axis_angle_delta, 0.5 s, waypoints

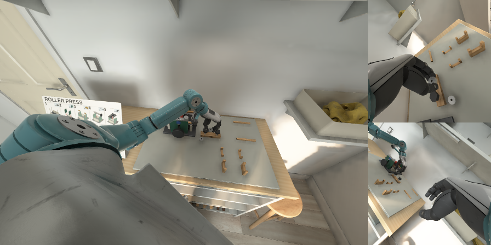R 451 -295 1164, 27 38 -88, 51 72 47, 40, tips 15 19 125, 24 74 126, 6 74 125. L 499 220 999, 1 0 -100, -72 70 -1, 16, tips 16 -30 124, 24 -60 126, 6 -62 125. Base. Head 41 47. Camera 90 52 1502, 51 45 -73, 66 -76 0

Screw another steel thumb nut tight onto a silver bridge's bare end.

right position: 0.0 -0.1 0.0; rotation: -0.29 0.23 -0.93 0.1; gripper: 4.0; thumb: 0.0 0.0 0.0; index: 0.0 0.0 0.0; middle: 0.0 0.0 0.0
left position: -3.2 7.1 8.4; rotation: -0.01 0.00 1.00 25.2; gripper: 0.2; thumb: 0.1 -1.4 -0.5; index: -0.2 0.8 -0.3; middle: 0.0 0.6 -0.2
base: 0.0 0.0 0.0
head: -0.1 0.0
